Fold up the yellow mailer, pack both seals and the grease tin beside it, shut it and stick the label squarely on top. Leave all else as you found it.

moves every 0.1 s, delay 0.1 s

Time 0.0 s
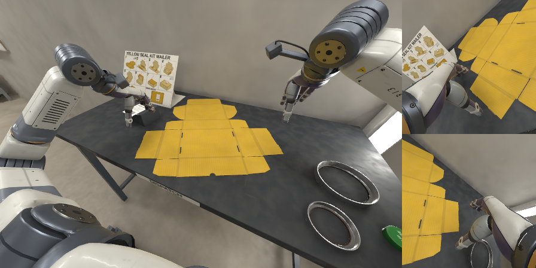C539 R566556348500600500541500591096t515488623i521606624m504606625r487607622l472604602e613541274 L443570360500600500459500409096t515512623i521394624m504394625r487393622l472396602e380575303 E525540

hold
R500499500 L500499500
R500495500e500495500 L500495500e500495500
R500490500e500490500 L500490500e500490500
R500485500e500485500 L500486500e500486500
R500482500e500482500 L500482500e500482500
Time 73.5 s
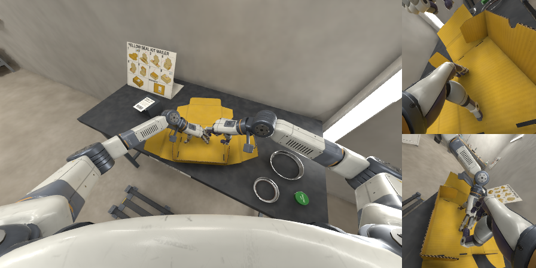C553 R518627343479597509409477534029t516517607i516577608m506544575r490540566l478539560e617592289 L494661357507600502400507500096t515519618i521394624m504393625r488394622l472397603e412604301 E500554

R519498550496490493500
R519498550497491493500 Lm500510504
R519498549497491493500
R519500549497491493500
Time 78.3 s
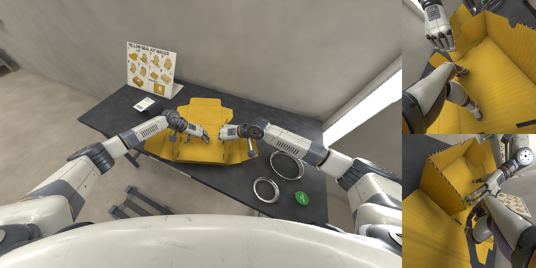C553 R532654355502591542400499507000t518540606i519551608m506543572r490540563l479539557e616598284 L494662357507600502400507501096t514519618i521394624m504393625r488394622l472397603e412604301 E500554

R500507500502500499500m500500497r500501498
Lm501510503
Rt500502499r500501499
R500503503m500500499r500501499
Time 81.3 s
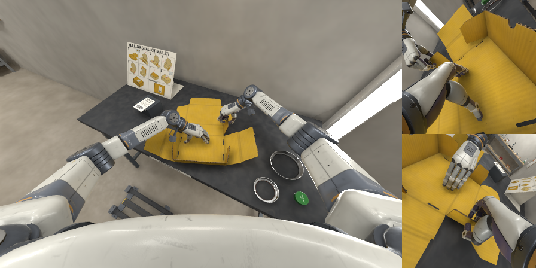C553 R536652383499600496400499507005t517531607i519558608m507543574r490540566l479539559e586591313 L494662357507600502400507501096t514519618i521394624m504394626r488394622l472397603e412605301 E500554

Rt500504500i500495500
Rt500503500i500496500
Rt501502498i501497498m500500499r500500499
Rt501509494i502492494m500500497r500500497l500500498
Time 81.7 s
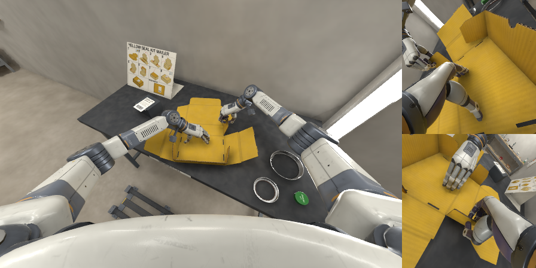C553 R536651383499600496400499507000t517535607i519552608m507544575r490540566l479539559e586591313 L494662357507600502400507501096t514519618i521394624m504394625r488394622l472397603e412604301 E500554

Rt502516489i503487489l501500497
Rt502517489i503486489m500500497r500500497
R500500501501500500500t501513493i502488492m500500497r500500497l501501497 Lm501510504
R499498498502500499500t502515492i503486491m500500497r500500497
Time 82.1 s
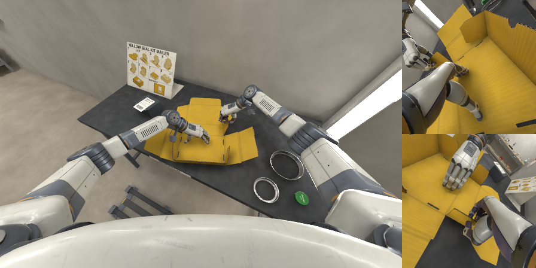C553 R535651383499600497400499507000t518537605i520551606m507544571r490540562l479540556e587591312 L494662357507600502400507501096t514519618i521394624m504393625r488394622l472397603e412604301 E500554

R499496494504500499500t502517490i503485490m500500497r500500497l500500498
R499495490506500499500t502516491i503486491m500500497r500500497l500500498
R498494485507500500500t502518489i503485489m500500497l500500498
R497495482508500500500t502519488i504483487m500500497r500501497l500501498e530501481
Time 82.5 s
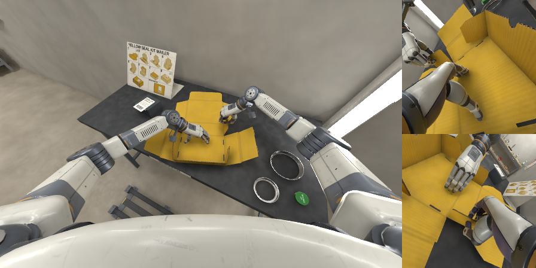C553 R535648379500600506400500506000t518536606i519550607m507545568r491540559l479540553e596593307 L494662357507600502400507501096t515519618i521394624m505393625r488394622l472397603e412604301 E500554

R497497479508500499500t502520487m500500497l500501498
R496500477508500499500m500500497
R496504475509500499500m500500497r499501499l500501499 Lm499511503
R497507475509500499500
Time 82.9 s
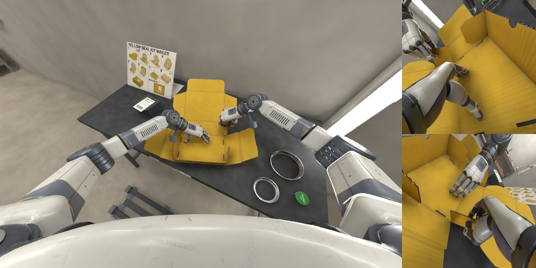C553 R533646370501598520400500507000t517537606i519551607m507546565r490541557l478541551e607593299 L494662357507600502400507501096t515519618i521394624m504393625r488394622l472397603e412604301 E500554

R497511477508500499500
R498514479507500500500t503519487i504483486m500500499r500502499
R499516481507500500500
R499518483507500499500
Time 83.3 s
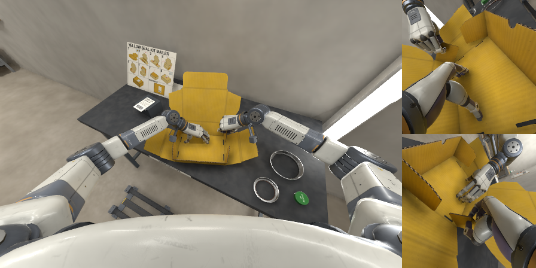C553 R532648361501594533400499507000t517537606i519551607m507545563r490543556l478542551e614594291 L494662357507600502400507501096t514519618i521394624m503394625r488394622l472397603e412604301 E500554

R499519487506500499500
R500518491504500499500
R500517494504500499500 Lm501511503
R500516496503500499500
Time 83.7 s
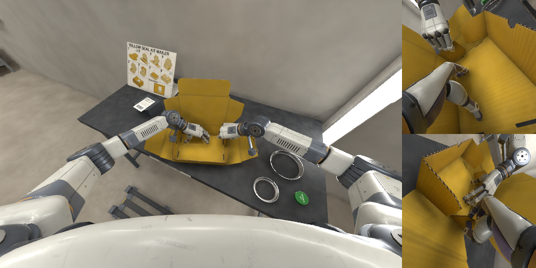C553 R532651356502591541400499506000t517537606i519551607m507545563r490543556l478542551e616596287 L494662357507600503400507501096t514519618i521394624m503394625r488394622l472397603e412605302 E500554

R501515498502500499500
R501513500502500500500
hold
hold
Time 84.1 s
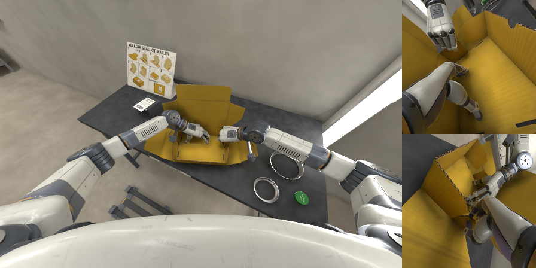C553 R532653355502588547400499506000t517537606i519551607m507545563r490543556l478542551e617598283 L494662357507600503400507501096t514519618i521394624m504394625r488394622l472397603e412604302 E500554

Lm501511503
hold
L494522500t499491504i500503501m501511502r500503500l500503502
R501512501 L493506498497502504500t500481505i500512501m501514500r500512500l501510505e496495502
R501513501 L491485495497503503500t501480506m500513500e488488503
L492465494498503500500t502482505i500512500m501512500r500512500l500510504e484484503
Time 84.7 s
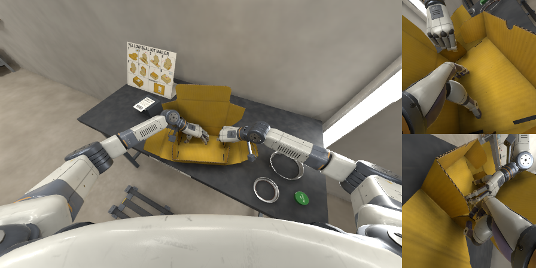C553 R531653354501589546400498506000t517536605i520551606m507546563r490543556l478542551e617597282 L492659354505600500400505502086t513505622i521405626m504404625r488404622l473405607e409602301 E500554

L495450495499502498500t502490502i500511500m500512500r500512500l500511502
L493450495499502498500t501497499i500512500m500512500r500512500l500510501
L490451496499503497500t500499498i500511500m500512500r500512500
L480458497499503497500t500492499i500504500m500505500r499505500l500504500
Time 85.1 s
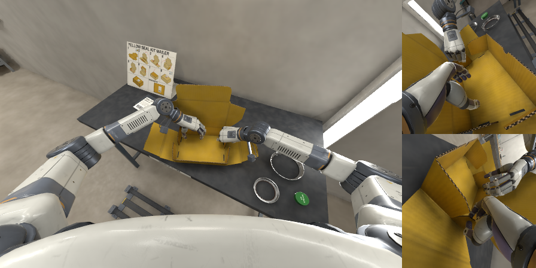C553 R531653354502589546400498506000t517536605i520551606m507546563r490543556l478542551e617598282 L490641352508600500400508505064t515496625i521417626m504416625r488416622l473417609e404597301 E500554

L468466498499502496500t500490500i500504500m500505500r499504500
L457480500499501496500t500497500i500503500m500502500r500502500
L452492502499500497500t501484499i500512499m500508499
L450500504499500497500t500499500i500501500m500501500e474492480
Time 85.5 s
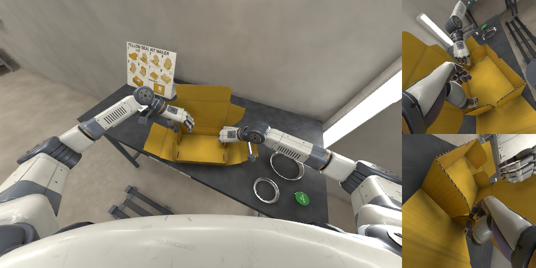C553 R532653354502589546400499506000t517536605i520550606m507546563r490543556l478542551e617597282 L473628351514599500401514507048t515486625i521425625m504422625r488422622l473419609e391591295 E500554

L448503505499500497500t501484498i500506499m500504499e476492480
L447504505499500497500t499503500i500494500m500497500e479493480
L449504504499500497500i500496500e483494482
L449503505499500497500e485494484
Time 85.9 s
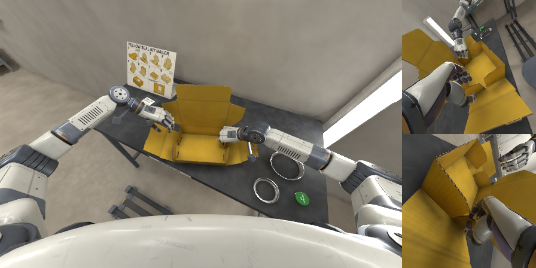C553 R532653354502589546400499506000t517536605i520550606m507546563r490543556l478542551e617597282 L451628351519598499402519507042t515481624i521424625m504423625r488422622l473419609e381588286 E500554

L449504504499500497500e487494486
L449504504499500497500
L449505504499500498500t500501500
L454514504499500498500
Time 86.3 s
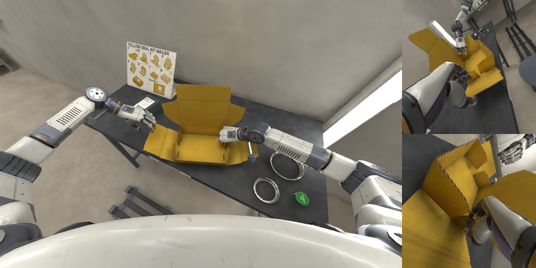C553 R531653354502589546400498506000t517536605i520550606m507546563r490543556l478542551e617597282 L429629352524597499403524507046t515484624i521423625m504422625r488422622l473419609e376585280 E500554

L464526504500500498500
L481540503
L499546501
L521527500e507510503
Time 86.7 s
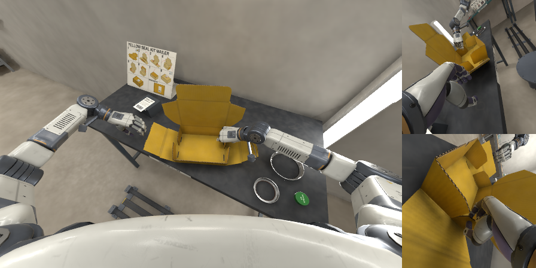C553 R532653354502589546400499506000t517536605i520550606m507546563r490543556l478542551e618597282 L419641353526596499404526507047t515484624i521423625m504422625r488422622l473419609e378588280 E500554

L538498499e501501501
L544475498e498496501
L541469498e498494503
L540470499
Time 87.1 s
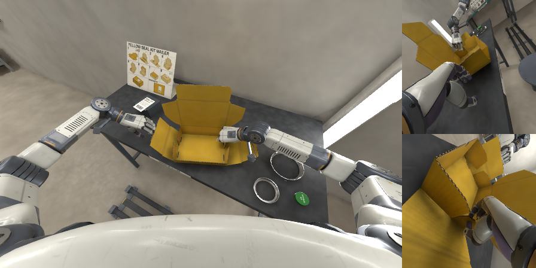C553 R531653354502589546400498506000t517536605i520551606m507546563r490543556l478542551e617598282 L434639351525597499404525507047t515484624i521423625m504422625r488422622l473419609e379590280 E500554

L541476498499500499500m500500501
L546485498
L551493498
L549503498
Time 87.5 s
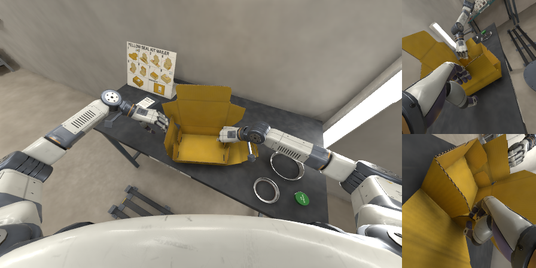C553 R532653354502589546400499506000t517536605i520550606m507546563r490543556l478542551e617597282 L455629350526597498404526507046t515484624i521423625m504423626r488422622l473419609e382591285 E500554

L542512498e515510511
L531519499m500498500e513509508
L522522500
L510523501m500497500
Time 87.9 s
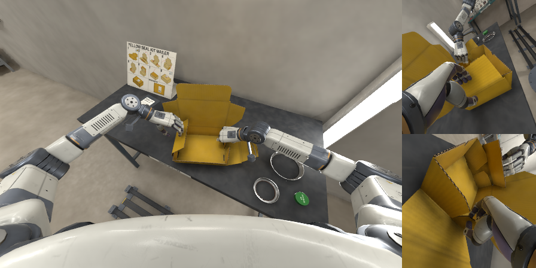C553 R532653354502589546400499506000t517536605i520550606m507546563r490543556l478542551e617598282 L468634349526597498404526507045t515484624i521425625m504424625r488422622l473419609e387594288 E500554

L501521501i500497501
L497515502
L497509502
hold
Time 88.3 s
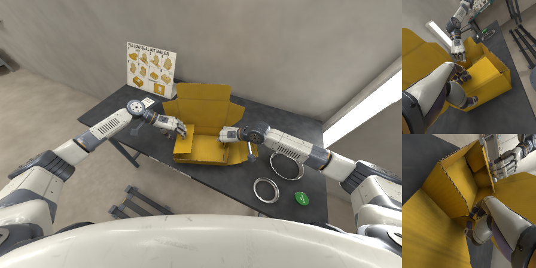C553 R531653354502589546400499506000t517536605i520551606m507546563r490543556l478542551e617598282 L470640349527596498404527507049t515484624i521420626m504419625r488422622l473419609e389597288 E500554

Li500502500m499503500
L498506502t500496500i500504499m500504500r500504500l500503500
L501511501499500495500t500495500i500506499m500505500r500505500l500505500
L505517501499500488500m500505500r500505500l500505500
L505521500t500496500i500505500m500505500r500505500l500505500
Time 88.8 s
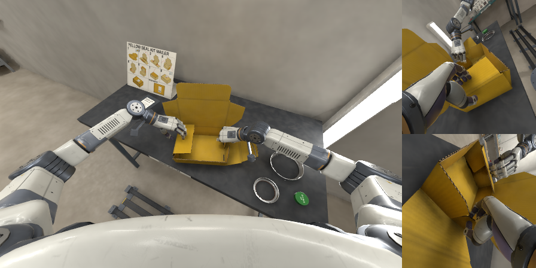C553 R531653354502589546400498506000t517536605i520551606m507546563r490543556l478542551e617598282 L470640349530595498405530507045t515481624i521422625m504421625r488425622l473422609e389598288 E500554

L504525500499500501500t500496500i500504501m500504501r500505500l500505500
L504529500499500510500r500505500l500505500
L504528501500500516500t500496500i500499501m500499501r500505500l500505500
L502521502501500518500t501493499i500502500m500499500r500500499l500499500
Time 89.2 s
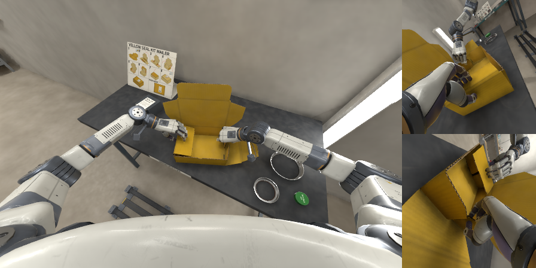C553 R531653354502589546400498506000t517536605i520551606m507546563r490543556l478542551e617598282 L472647348532595498406532507036t515478624i521427626m504427625r488431622l472429609e392601288 E500554

L499517501501500518500i500502499r500499500l500498500
L497517501501500518500i500504499m500501500r500502499e502490512
R501512500498500499500 L496519501500500517500r500501500e503491512
L494521502500499516500i500504500r500501500
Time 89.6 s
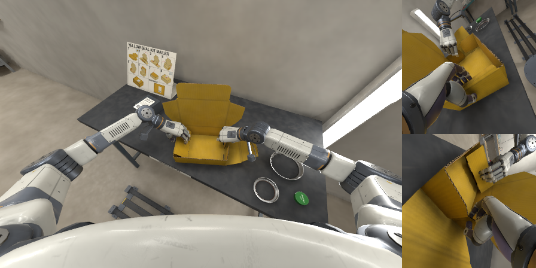C553 R531653355502589546400498506000t517536605i520551606m507546563r490543556l478542551e617598283 L473649349513599501401513508038t515477624i521425625m504423625r488427622l472428609e392598292 E500554

L492523502499499516500
L490523502499500512500r500501500
L489522502498500508500
hold
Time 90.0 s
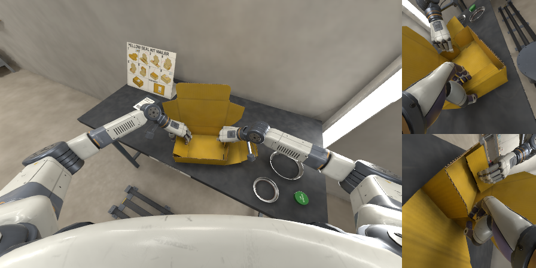C553 R531653355502589546400499506000t517536605i520551606m507546563r490543556l478542551e616598284 L473650350499600503400499508041t516478625i521423625m504421625r488426621l472428609e393595296 E500554

hold
L488522501r500501500
L487522501
L485522502498499502500
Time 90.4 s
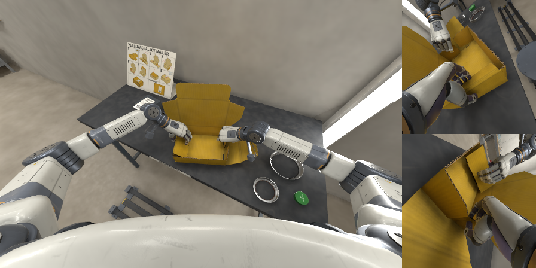C553 R531653355502589546400499506000t517536605i520551606m507546563r490543556l478542551e616598283 L472650350499600503400499508041t516478625i521422625m504420625r487425621l472428609e393595296 E500554

L484522502497499496500
L483521502497499493500r500501500
L484520502497499492500
L485518502497500491500t500496499r500501500
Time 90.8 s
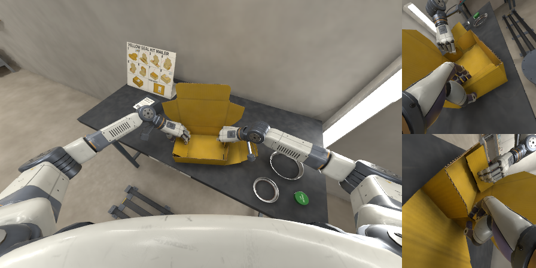C553 R531653355502589546400499506000t517536605i520551606m507546563r490543556l478542551e616598283 L471651349515599501401515508040t516474624i521419626m504418626r487422622l472428609e391598291 E500554

L486516502497500491500r500501500
L488515502498499495500r500501500
Lr500501500
hold
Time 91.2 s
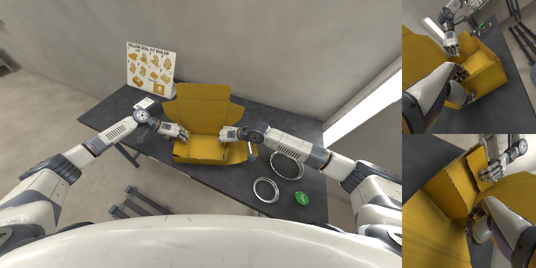C553 R531653354502589546400499506000t517536605i520551606m507546563r490543556l478542551e617598283 L470652349527596500404527507040t516473623i521418626m504417626r487420622l472427609e391601288 E500554

Lr500501500
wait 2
L490508501498500503500
L490504501
L491504502
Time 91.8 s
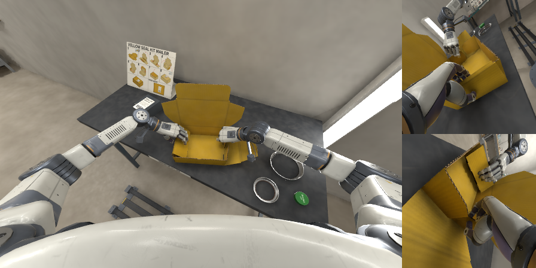C553 R531653354502589546400499506000t516537605i520551607m507546562r490543556l478542551e617598282 L470651349526597499404526507040t516473623i521418626m504417626r487419622l472427609e391601288 E500554

hold
L495506502500500507500
L497508502501499513500
L498510502501499516500
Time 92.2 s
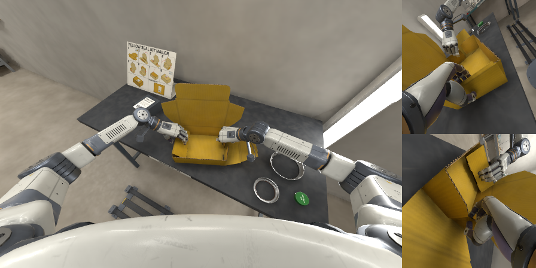C553 R531653354502589546400499506000t516537605i520551607m507546562r490543556l478542551e617598283 L470651349518598500402518507040t516473624i521419626m504418626r487420622l472428609e391599289 E500554

L498512501500500517500m500507499
L498515501500500517500t500496499i500509499r500501500
L498517501500500517500t500497499e507492512
L496517501500500512500i500508500
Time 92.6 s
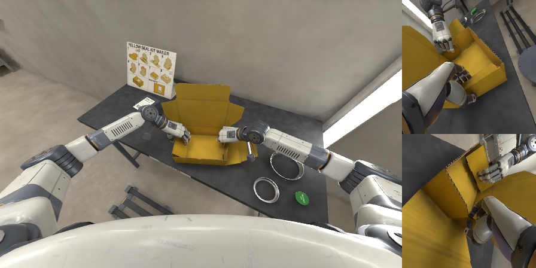C553 R531653354502589546400499506000t516537605i519551607m507546562r490543556l478542551e617598283 L472651349500600501400499507041t516477624i521422625m504420625r487421622l472428609e393596295 E500554

Lt500494499r500501500
L492516502
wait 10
L491516502
L490516502
L488515502498499499500
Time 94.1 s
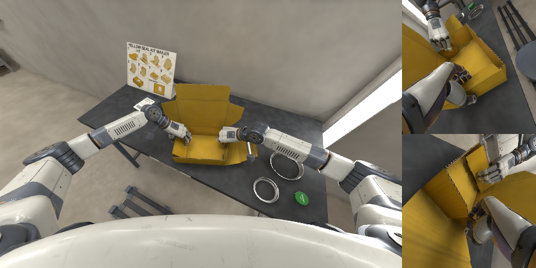C553 R531654354502589546400499506000t516537605i519551607m507546562r490543556l478542551e617598283 L472652349498600502400497508042t516478624i521421625m504420625r487422622l472428609e394595296 E500554

L487515502498499494500
L487515502498500491500
L488514502498500490500
L488512502498500489500
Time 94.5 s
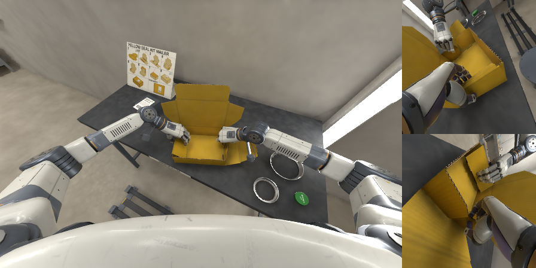C553 R531654354502589546400499506000t516537605i519551607m507546562r490543556l478542551e617598283 L471652349509600500401509507042t515475624i521419626m504418626r487421622l472428609e392597292 E500554

L488510502498500490500
L490509502499499494500m500508499
L491508502
Lt500498500r501502500
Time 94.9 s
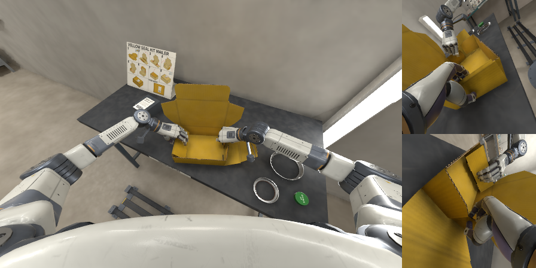C553 R531654354502589546400499506000t516537605i519551607m507546562r490543556l478542551e616598283 L470653349526597499404526507041t515474624i521418626m504417626r487419622l472426609e391601288 E500554

hold
hold
R502508501 L497501501499500502500t500499500i500506500m500505500r500501500l500501500
R502505502 L501495501t500500499i500500501m500501500r499500500l500499500
R502504502 L504491501t500502500i500497500m500497500r500498500l500497500
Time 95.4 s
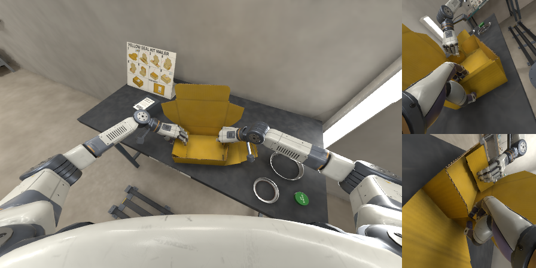C553 R531653354502589545400499506000t516537605i520551607m507546562r490543556l478542551e617598282 L471653348525597498403525507043t515476624i521418626m503418627r488419622l472427609e392601288 E500554

L505490500t500502500i500495500m500495500r500496500l500495500
L504494500r500499500
hold
hold
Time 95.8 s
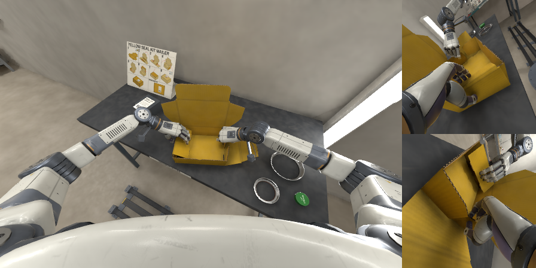C553 R531653354502589545400499506000t516537605i520551607m507546562r490543556l478542551e617597282 L472649348524597498403524507053t515481624i521413626m503413626r487417622l472422609e392600288 E500554

Lt500496499
hold
L501501500t500495499
L502502500500500501500t501488498i499503499m501505498r500499500l500493500
R501503501 L505503500500499503500t502474493i499511499m501509497
L506505500501499506500t504463487i499517498m501512497
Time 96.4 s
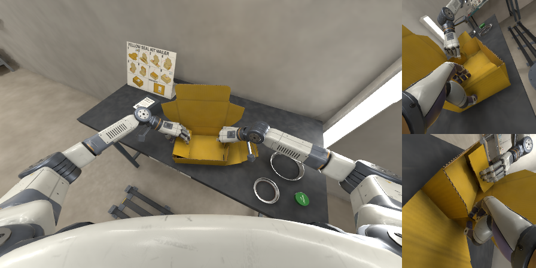C553 R531653354502589545400499506000t516537605i519551607m507546562r490543556l478542551e617597282 L473650348523597498403523507049t515478624i521414626m504415626r487417622l472418609e392600288 E500554

L504506500501500508500t503469489i500516499
L502506500501500509500t502470488i500519497m500514498r500504500l500504500
L501509500500500510500t502471489i500520497r500505500e502493509
L499511500500500510500t502470488m500514498l500504500
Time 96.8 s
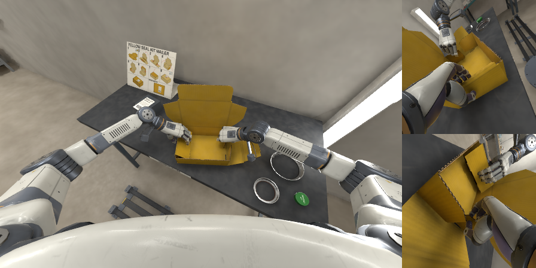C553 R532653354503589545400500507000t517537605i519551607m507546563r490543556l478542551e617598282 L473651348513599500401513506038t516471623i521418625m504418624r487418622l473417609e393597292 E500554

L497513501500500510500t502469488m500513499
L495515501500500510500t502468487r501505499
L494516501500499511500t503467486i499516498m500512500r501506499
L493517501500499511500
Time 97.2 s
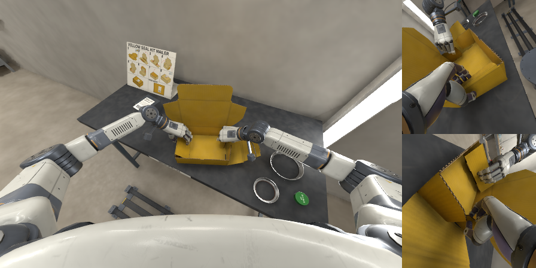C553 R531653354502589545400499507000t516537605i519551608m507546563r490543556l478542551e617597283 L473650349505600501400505507038t516472624i521419625m505418623r488421622l473420609e393595294 E500554

L491518501499500511500t502469487i499515498m500511500
L489519501499500510500t502474490i499512499m499510500r500504499
L486520501t501480493i500509500m500508501r500503500
L485521501t500486495i500507500m500507501r500503500
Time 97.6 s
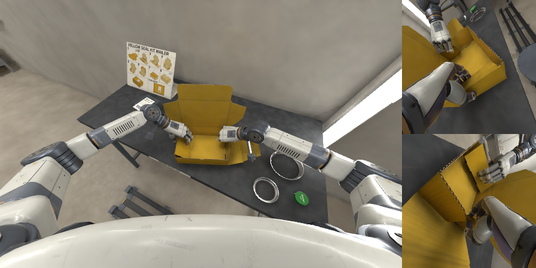C553 R531653355502589545400499507000t516537605i519551608m507546563r490543556l478542551e616597283 L473650349500600502400500507038t516471624i521418625m504417623r488421621l473420609e392595295 E500554

L486521501498499508500t500492498i500505501m500507502r500502500
Lt499498500i500502501m500506501r500501500
Lt499499500r500501500
hold
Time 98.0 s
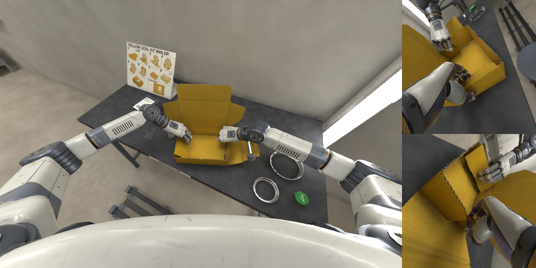C553 R531653354502589545400499507000t516537605i519551608m507546563r490543556l478542551e616598283 L471650349499600502400499507041t516470624i521415625m504414624r487418621l473420609e392594295 E500554

L493515501498499503500t500499499i500502500m500504500r500501500
L498505502498499495500t500499500i500501500m500501500r500501500
L501499502497499489500t500502500i500499500m500498500r500498500l500498500
L501497502497500485500t500502500i500498500m500497500r500497500
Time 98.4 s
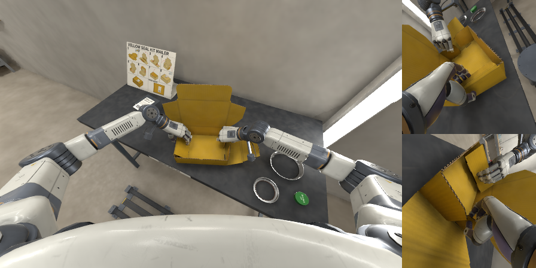C553 R531653354502589545400499506000t517537605i519551608m507546563r490543556l478542551e617597282 L472650348506600500400506506043t516472624i521414625m504414624r487418621l473420609e392596292 E500554

L499495502498500483500
L498494501499500483500
L496494501499499485500
L494494501499499486500t500496499
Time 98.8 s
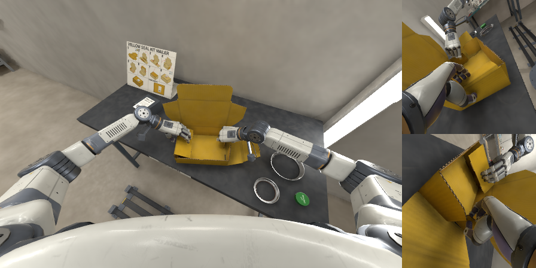C553 R531653354502589545400499507000t517537605i519551608m507546563r490543556l478542551e617597282 L473648348528596498404528506051t516477624i521411625m504411624r487415621l473418609e391600288 E500554

L492495501499500486500
L490498501499500487500t500495499r500501500
L490501502499500489500r500504500
L489503502499500490500e501504495
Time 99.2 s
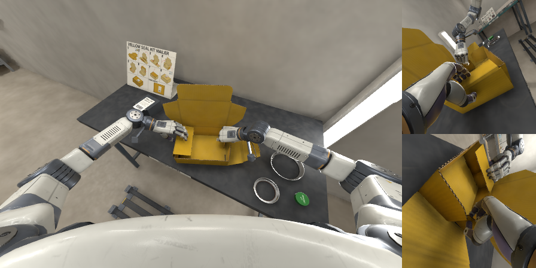C553 R531653354502589545400499507000t517537605i519551608m507546563r490543556l478542551e617597282 L470645349549587497413549505048t516474623i521411625m504411624r487415621l473418609e391604283 E500554

L491505501499500492500t500499500
L493506501500500495500t500501500r500503500
L496507500t500502501i500502500r500504500
L498507500r500505500
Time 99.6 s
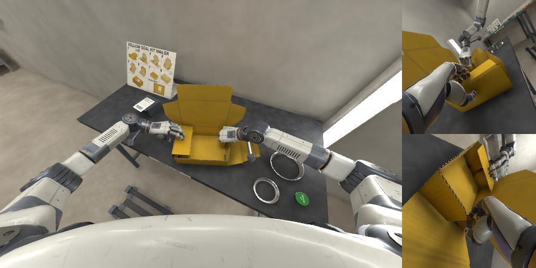C553 R531653354502589545400499507000t517537605i519551608m507546563r490543556l478542551e617597282 L467646349558581497419558506047t516472623i521411625m504411624r487416621l473418609e392606282 E500554

L498507500499500501500r500506500
Lr500507500
Li500504500r501508500
Lr501509500
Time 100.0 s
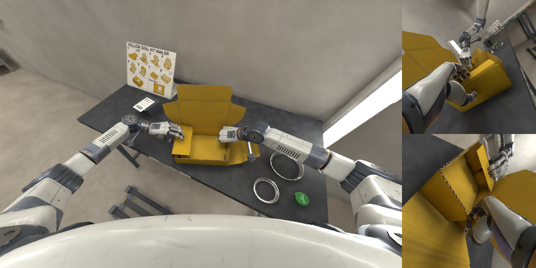C553 R531653354502589545400499507000t517537605i519551608m507546563r490543556l478542551e617598282 L467647349559581497419559506049t516474624i521410625m504410624r487415622l473418609e392606282 E500554

Lm500502500r501510500
R499506501 L497504500499500504500i500504501r501511499
R499510501 L493502500499500506500i500505501r501512499
R500512500 L488500501499500509500m500502500
L486500502500499510500m500501500r500512499
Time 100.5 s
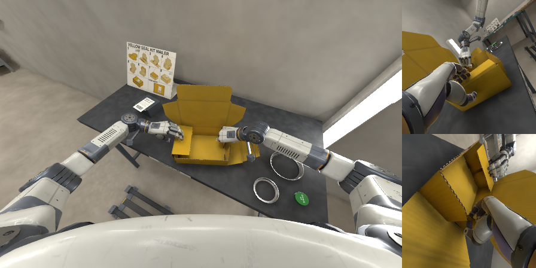C553 R531654354502589546400499507000t517537605i519551607m507546562r490543556l478542551e616598283 L466646349555583497417555506047t516474624i521411625m504411624r488417622l473418609e391605282 E500554

L486502503500499510500m500499500
L487504503499500510500m500499500
L487507503499500509500r500512499
L487508502499499508500i499504500
